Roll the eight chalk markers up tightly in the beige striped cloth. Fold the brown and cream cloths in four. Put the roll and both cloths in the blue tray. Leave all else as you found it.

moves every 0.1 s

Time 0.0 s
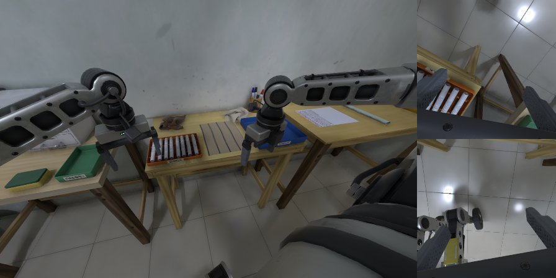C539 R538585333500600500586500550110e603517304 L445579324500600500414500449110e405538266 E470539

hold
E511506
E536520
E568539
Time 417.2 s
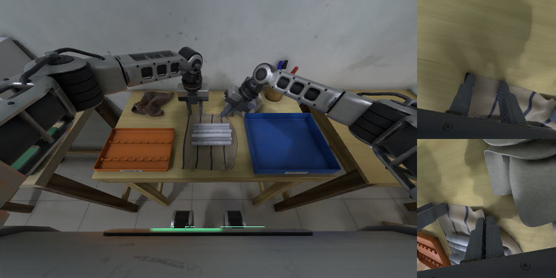C556 R514607351446584500584554499002e589553295 L485609357500600499600500500033e435539308 E500556

L500504500
L500502500
hold
hold
L500502500500500500497
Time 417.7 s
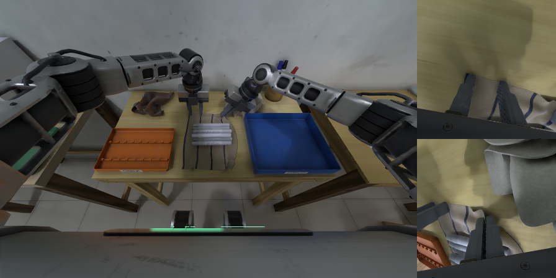C556 R514607351446584500584554499002e589553295 L486609357500600500600500500033e435539308 E500556

hold
L501502499500500500497
hold
L500502500500500500497
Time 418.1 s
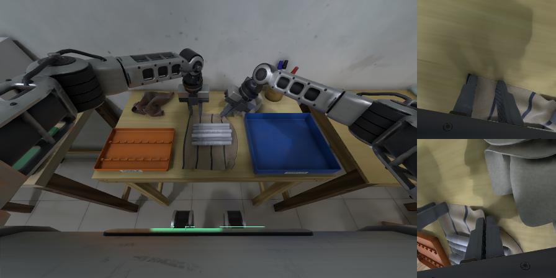C556 R514607351446584500584554499002e589553295 L486609357500600500600500500025e435539308 E500556

hold
L500502500500500500497
hold
L500502499500500500497
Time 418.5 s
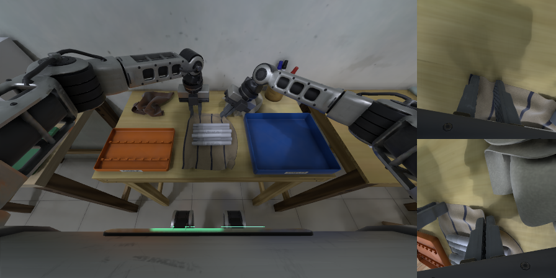C556 R514607351446584500584554499002e589553295 L486609357500600500600500500019e435539308 E500556

hold
L499502500500500500497
hold
L500502500499500500497
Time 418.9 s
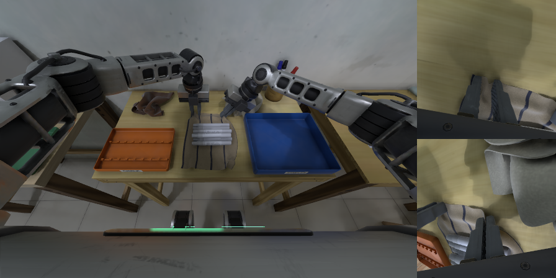C556 R514607351446584500584554499002e589553295 L486609357500600500600500499014e435539308 E500556

hold
L500502500500500500497
hold
L499502499500500500497
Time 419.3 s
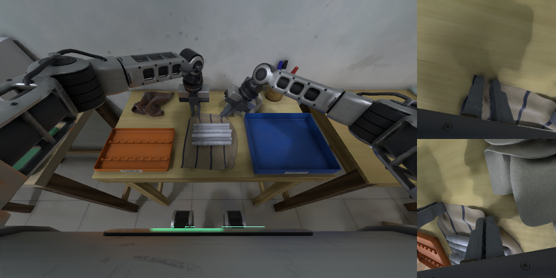C556 R514607351446584500584554499002e589553295 L486609357500600500600500499006e435539308 E500556

hold
L499502500500500500497
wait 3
L500503500
hold
L501502500
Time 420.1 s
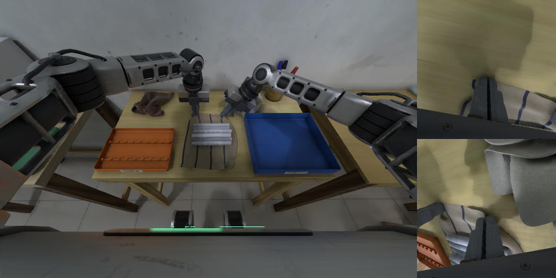C556 R514607351446584500584554499002e589553296 L486609357500600500600500499002e435539308 E500556

hold
hold
L501503500
hold
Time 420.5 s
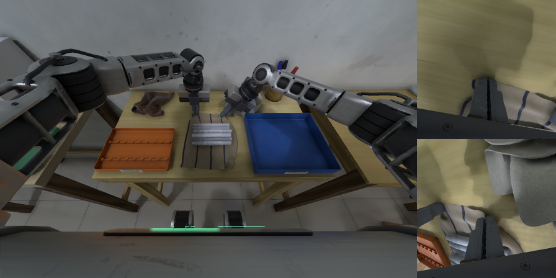C556 R514607351446584500584554499002e589553296 L486609357499600500600501499002e436539308 E500556

L502502500
hold
hold
L501503499
L502503499
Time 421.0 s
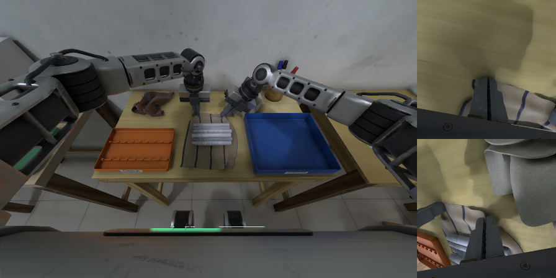C556 R514607351446584500584554499002e589553295 L487609357499600500600501499002e436539308 E500556

hold
hold
L502503500
hold
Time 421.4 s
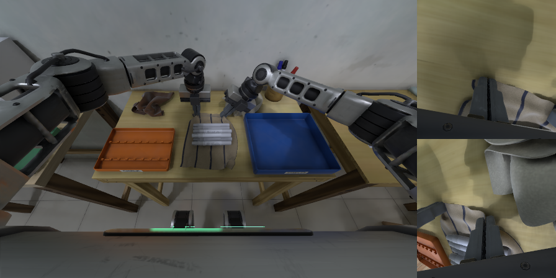C556 R514607351446584500584554499002e589553296 L487609357499600500600501499002e437539308 E500556

L502503499
hold
L502503499
hold
L502503499
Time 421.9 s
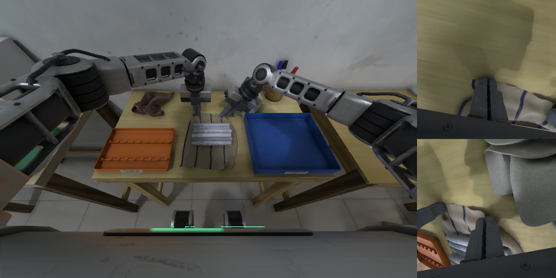C556 R514607351446584500584554499002e589553296 L487609357499600500600501499002e437539308 E500556

L502503499
hold
hold
hold
R500500500500500499500 L501501499500500496500
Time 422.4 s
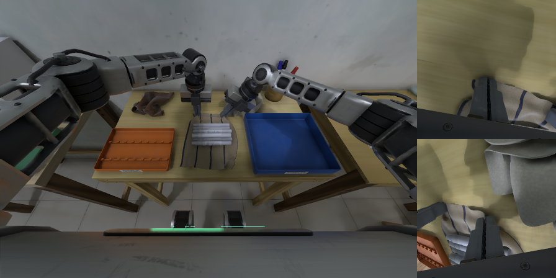C556 R514607351446584500584554499002e589553296 L488609357499600500600501499002e437539308 E500556

R500499500500500497500 L501499499500500492500
R500499500500500497500 L500497499499500490500
R500499499500500496500 L500494499500500490500
R501498498501500495500 L501493499501499490500
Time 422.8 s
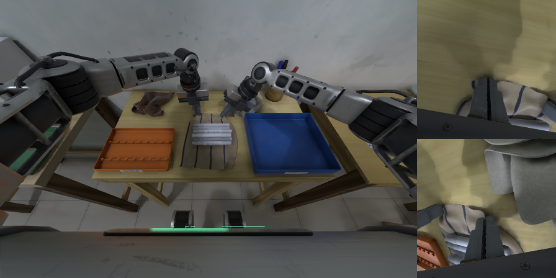C556 R514607351450586500586550499002e588552296 L488608356512599500599488499002e431540307 E500556

R501496498503501494500 L501493498502499490500
R502497498503501493500 L501494497503499489500
R501497497503501493500 L502494496503499489500
R500496496503501493500 L502494495503499490500
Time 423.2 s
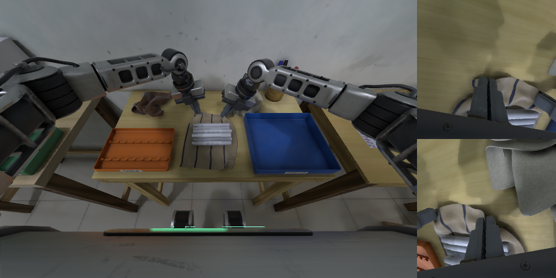C556 R514605350458591505591542500002e588549297 L488605355527596504596473500002e421542304 E500556

R501496496503502493500 L502494495503499491500
R500496496503502496500e504491501 L500494495504499494500
R500496496504502499500e506494499 L500495495504499497500
R500497496504501500500 L500495495504499499500
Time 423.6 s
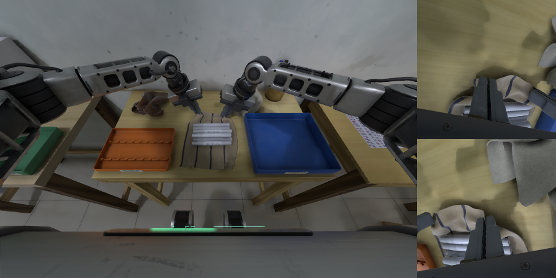C556 R514603348464593510593536499002e590546297 L489602353536593510593464500002e415542302 E500556

R500496496504501500500 L500495495504498500500
R499496496504502500500 L500495494504498500500
R500496497504502500500 L500495495504499500500
L500497497
